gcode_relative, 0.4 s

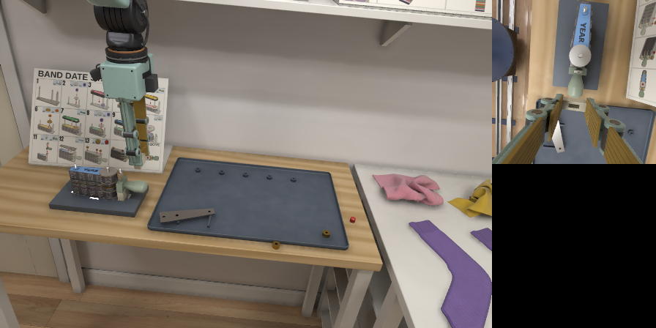R 694 -105 169, 1 -3 -100, 100 -4 1, 41. Base. Camera -104 -395 644, 86 1 -52, 6 -100 8

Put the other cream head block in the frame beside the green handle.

G91 G1 X2.0 Y44.9 Z-4.3 A0.1 B-0.1 C1.5 S31.2
